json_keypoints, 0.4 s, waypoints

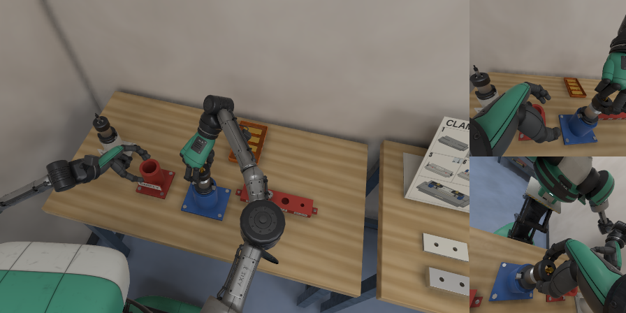R 513 -70 218, 1 2 -100, -93 38 0, 42, tips 15 14 125, 24 72 125, 6 72 126, -10 43 56, -22 42 51. L 481 105 224, 14 -70 -70, -98 -20 0, 62, tips 15 -9 124, 24 -85 125, 6 -85 125, -10 -40 66, -21 -40 60. Base. Camera 93 -269 1046, 51 12 -85, 25 -97 1
{"right": {"points": [512.5, -72.8, 338.0, 542.3, -81.6, 218.0, 484.5, -57.9, 218.1], "thumb": [15.2, 14.4, 124.6], "index": [23.8, 71.5, 125.3], "middle": [6.1, 72.1, 125.5], "ring": [-9.7, 42.6, 55.6], "little": [-21.9, 41.9, 50.9]}, "left": {"points": [464.2, 188.4, 308.3, 441.1, 96.8, 223.8, 521.1, 112.9, 223.8], "thumb": [14.9, -8.6, 124.4], "index": [23.6, -85.2, 125.4], "middle": [6.0, -85.1, 125.3], "ring": [-10.1, -40.2, 65.9], "little": [-21.0, -39.5, 59.6]}, "base": [0.0, 0.0, 0.000]}

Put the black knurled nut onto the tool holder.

{"right": {"points": [511.7, -73.1, 326.5, 536.2, -76.7, 206.7, 489.9, -64.1, 206.4], "thumb": [17.2, 41.4, 118.6], "index": [22.0, 58.9, 122.5], "middle": [5.8, 58.5, 120.8], "ring": [-9.8, 42.8, 55.3], "little": [-21.6, 41.9, 50.9]}, "left": {"points": [463.9, 188.4, 308.0, 440.7, 96.9, 223.4, 520.8, 112.9, 223.6], "index": [23.7, -85.3, 125.4], "middle": [6.0, -84.9, 125.2], "ring": [-10.2, -40.2, 65.9], "little": [-21.3, -39.6, 58.9]}}
